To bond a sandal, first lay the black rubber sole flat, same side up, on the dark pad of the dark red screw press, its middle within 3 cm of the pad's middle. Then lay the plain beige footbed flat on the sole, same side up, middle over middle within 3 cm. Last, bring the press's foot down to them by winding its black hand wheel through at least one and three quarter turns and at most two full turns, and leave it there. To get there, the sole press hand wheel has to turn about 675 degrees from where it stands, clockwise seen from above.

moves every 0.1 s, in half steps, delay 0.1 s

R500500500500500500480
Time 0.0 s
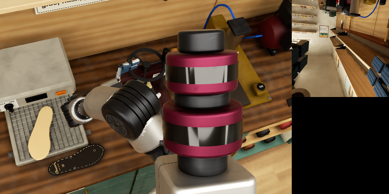C561 R528741396584507554447486584120e510669332

R500502500498502504500
R498504500495502510500
R498508498492504519500
R498512498488506525500
R496516498485508531500
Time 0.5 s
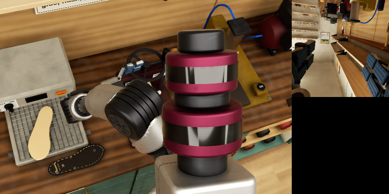C561 R527742396584520551452485586100e513665331

R494516500485508535500
R494516498485508535500
R494516498485508535500
R494516498485508537500
R492516499485506537500
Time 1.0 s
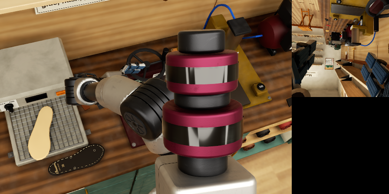C561 R526747396576552540463484592100e521658329

R492518499485506537500
R492518497487506537500
R492518499489506537500
R492518499489506537500
R492520497489506539500
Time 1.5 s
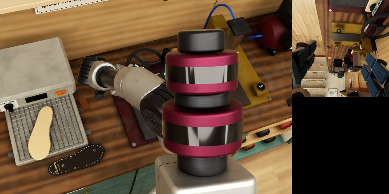C561 R523752395555578528474484595100e531653327

R492520497491504539500
R492520499493506539500
R490522499495506539500
R488526499497506538500
R488526497497508538500
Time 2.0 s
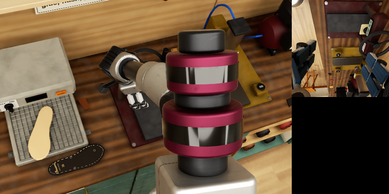C561 R521758395526594521485482597100e540649325

R490528497499510538500
R488530497501510540500
R486536497505512538500
R484540497509514535500
R482552497515516531500
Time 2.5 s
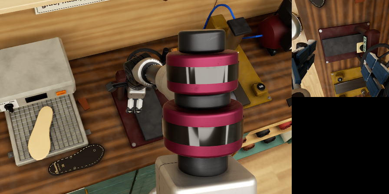C561 R517767394495597523502477597100e545648325

R482564497520518528500
R480572498520518522500
R482572497518516519500
R480570496515514517500
R479580494512514521500
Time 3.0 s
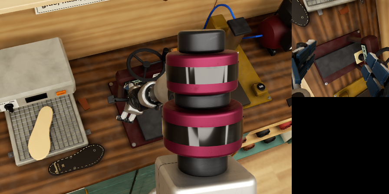C561 R512784394481589541523463590100e540654334

R475596494510516525500
R473606494504518530500
R475606492499518534500
R477600492495516537500
R479598492493516537500
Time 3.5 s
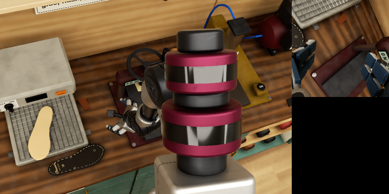C561 R507810393466581548546470583100e531676356

R477598494491516537500
R477600494491514537500
R479602494491512535500
R479604492490510531500
R481592494492508525500
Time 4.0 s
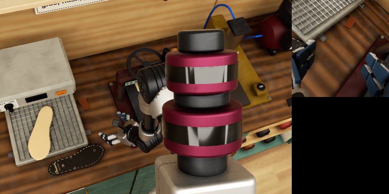C561 R501835393448571549563493577100e530709372

R485572493495504518500
R492546495497502510500
hold
hold
hold
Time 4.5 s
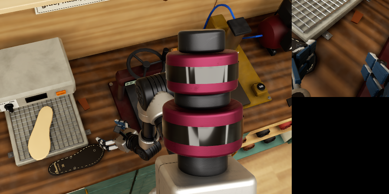C561 R499845392444567548565500576100e530721375

R496502500
R485506511
R474510522
R462514531
R461516533
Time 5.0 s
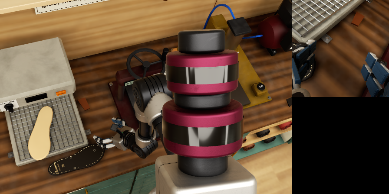C561 R494847396444567548565500576100e527723373

R464516529
R474516522
R485518513
R496520502
R505518490
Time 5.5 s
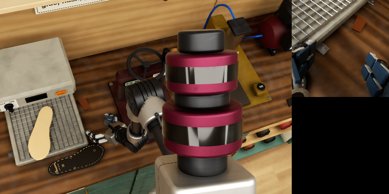C561 R488852401444567548565500576100e524727372

R510512481
R517506468
R523502460
R524502456500500500500
R522500456
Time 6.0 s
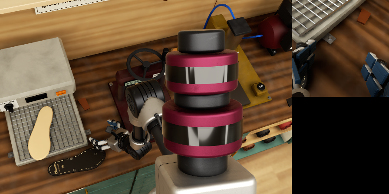C561 R493854392444567548565500576100e524729372

R518500454
R516500455
R516502455
R515500459
R508494475
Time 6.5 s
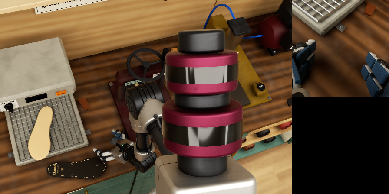C561 R498853380444567548565500576100e524732372

R500484496500500500503
R492470501500496500500
R487462491500490500500
R478472474500478500500
R468488458500468500500
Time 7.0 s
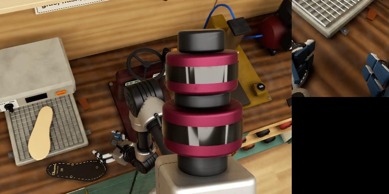C561 R495847377440567544559500581103e523725372

R462498455500464500500
R462498453500464500500
R462498451500462500500
R462498451498462500500
R460498453498462500500
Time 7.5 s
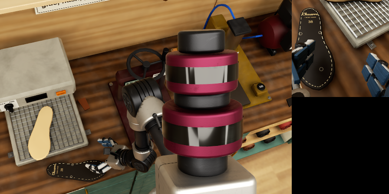C561 R485846365430568522529500596103e521724370

R462498453500462500500
R466498455500464500500
R470498458500468500500
R477498470498478500500
R484500481498486500500
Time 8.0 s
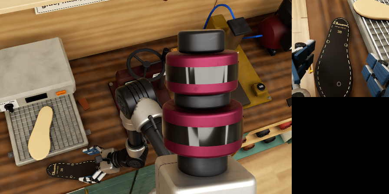C561 R477846354426568501501500600103e516722368

R493500493
hold
hold
R488506503
R476514506
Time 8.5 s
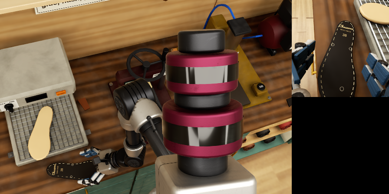C561 R475846353426568498498500600103e515722367

R470524506
R474530506500502500500
R484530503
R492524501
R498512500
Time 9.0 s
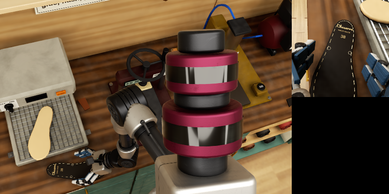C561 R470853354426568499498500600103e511728365

hold
hold
R500500500500500500460
R500500500500500500460
R500500500500500500460
R500500500500500500462
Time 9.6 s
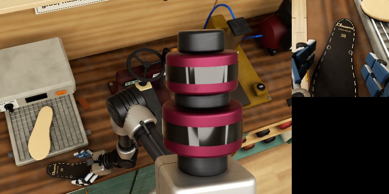C561 R470853354426568499499500600090e511729365

hold
hold
hold
hold
R498500500
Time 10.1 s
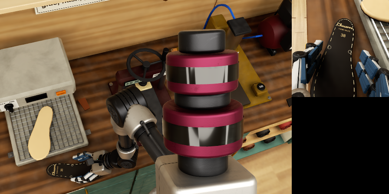C561 R470853354426568499499500600077e511728365

R498488500
R498472500
R500454500
R500444500
R500448500
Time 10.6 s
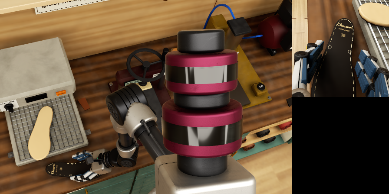C561 R470846354426568499499500600075e511720364

R500462500
R500478500
hold
hold
hold
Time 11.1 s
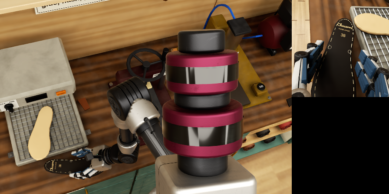C561 R470839354426568499498500600075e511714364

R513500511500506500500
R530500524500514500500
R549502538500524500500
R560502547500532500500
R567502553500536500500
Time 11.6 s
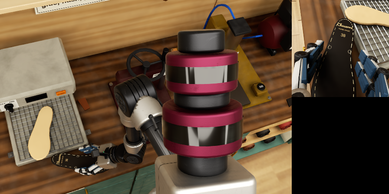C561 R479840362427568510514501599075e518716368

R569502557502536500500
R571504556502536500500
R571504556500538500500
R569502555500538500500
R569502555500538500500
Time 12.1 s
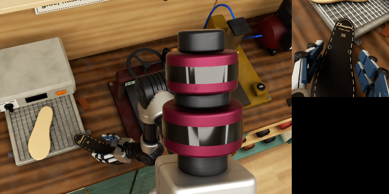C561 R497840376434567534546500589075e532718375

R569502555500538500500
R569502555500538500500
R569502555500538500500
R569502555500538498500
R571502556500538498500
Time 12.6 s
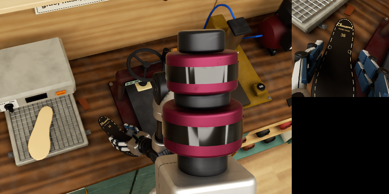C561 R515841391450568554573501568075e543719378

R571502556500538500500
R571502556500538500500
R571502558500536500500
R564502569502530498500
R555502580502524498500
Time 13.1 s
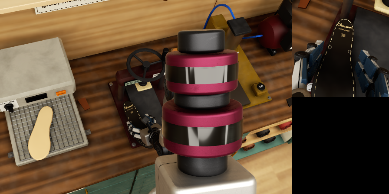C561 R534842406469567567591500542075e552718379

R539502585500516500500
R527502584
R518504571
R510506553
R504512528
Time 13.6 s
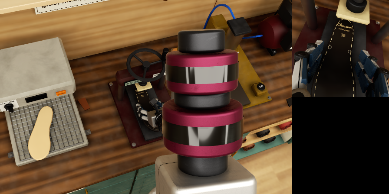C561 R541843426474568569594501535075e558718379

R501516510
hold
hold
R500500500
hold
R500500500500502500520
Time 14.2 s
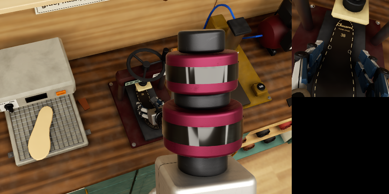C561 R541846427474567569594500535075e558720380

R500500500
R500500500500500500500
hold
hold
hold
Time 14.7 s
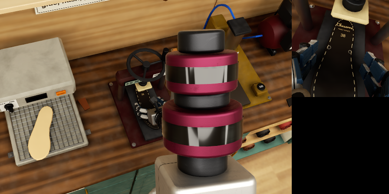C561 R541846427474568569594500535095e558720380

R500496500
R500480500
R494462498500500500513
R469452492500502500500
R439454485500506500500
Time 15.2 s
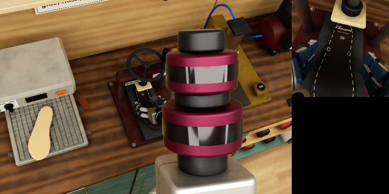C561 R540840427474567569594500534096e555714379

R412466477502508500500
R397482472502510500500
R393490469502510500500
R393492465502510500500
R394494461502510500500
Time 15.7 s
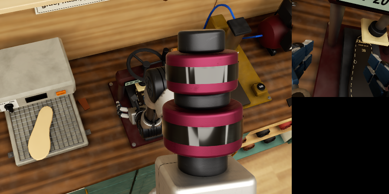C561 R516834420480567572596500527108e527709371

R394496457502510500500
R398498454502510500500
R400498450500510500500
R401500446500510500500
R403502444502510502500
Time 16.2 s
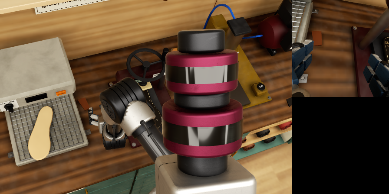C561 R489833408487566574598500517108e500709353

R405504444502510500500
R403502442502510500500
R405500444502510500500
R405502444500510500500
R403502444500510500500
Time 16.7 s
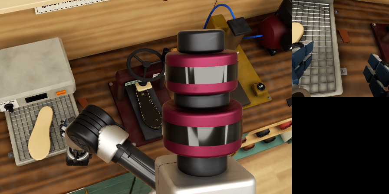C561 R464833393494564576600500508108e483713332

R403502444502510502500
R403502442502510502500
R405502444502510500500
R413502447500510500500
R422504452500508502500
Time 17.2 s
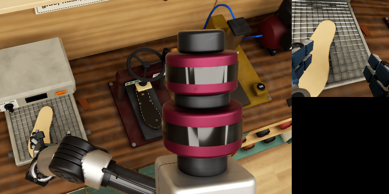C561 R438834378502563578600499498108e475723315

R445502466500506502500
R464502479
R483500491
R496500498500500500500
hold
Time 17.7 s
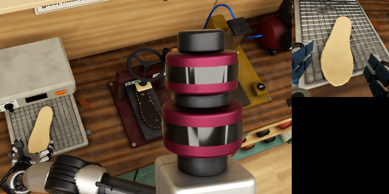C561 R428834371505563577600500494108e474729311

hold
hold
hold
R502508520
R501518538
R504532550
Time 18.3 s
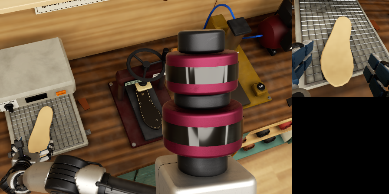C561 R428836375505563577600500493108e475731313

R502538548
R503538534
R501532516
R500518506
hold
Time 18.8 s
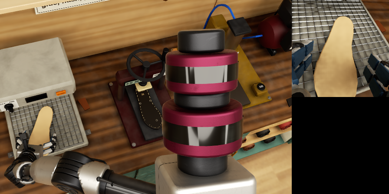C561 R429844383505563577600500493108e477742317

R498500500
R500500498500498500460
R500500498500498500460
R500500500500500500460
hold
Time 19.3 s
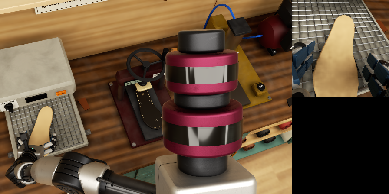C561 R428844383504563577600500494097e477741317

hold
hold
hold
hold
R500500500
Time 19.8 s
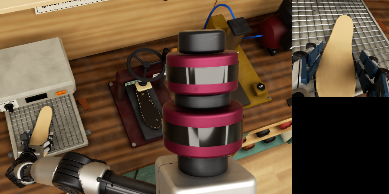C561 R428844383505563577600500494072e477741317

R500490502
R500478502
R500468500
R500470498
hold
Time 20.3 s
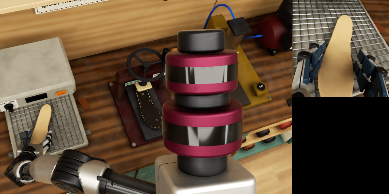C561 R429839383505563577600500494069e476735317

R500494500
hold
hold
R520500502502498500500
R542500503502496500500
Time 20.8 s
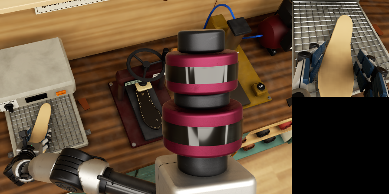C561 R429838383505563577600500494069e476733318

R571500504500492500500
R591498507500490500500
R607500507500490500500
R611500507500490500500
R613500507500490498500
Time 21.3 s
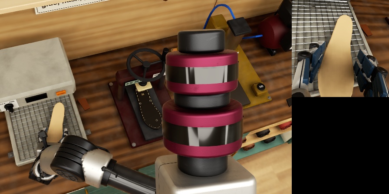C561 R450838384498563578600501503069e479719325

R613500509500490498500
R611500509500490500500
R613502507500490500500
R611500507500490498500
R611500509500490498500
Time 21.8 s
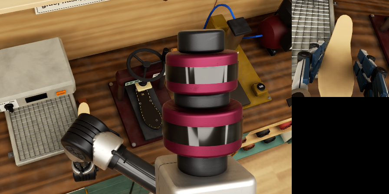C561 R480838386490563577599501513069e487715339

R613502509500488498500
R611502509500488500500
R611502513502490500500
R612502515502490500500
R610500521500488500500
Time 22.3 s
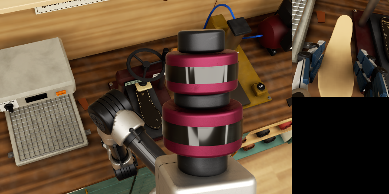C561 R509838389482563576597500523069e508720363

R607500527500488500500
R607500537500490500500
R600500546500490500500
R581500560500490500500
R560502573
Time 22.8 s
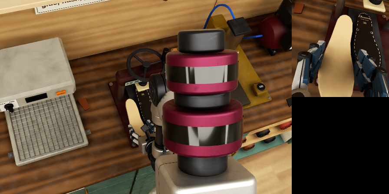C561 R536838398474563573594500533069e552720379

R535504581500498500500
R519502585
R510502573
R507506556
R504512530
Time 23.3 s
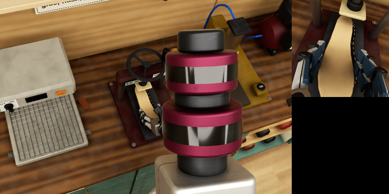C561 R543839418472563572594501535069e561717379

R501516510
R500512500
R500504500502500500500
hold
hold
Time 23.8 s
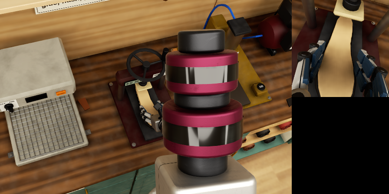C561 R543842421472563573594500535069e561719380

R500500500500500500531
hold
hold
hold
hold
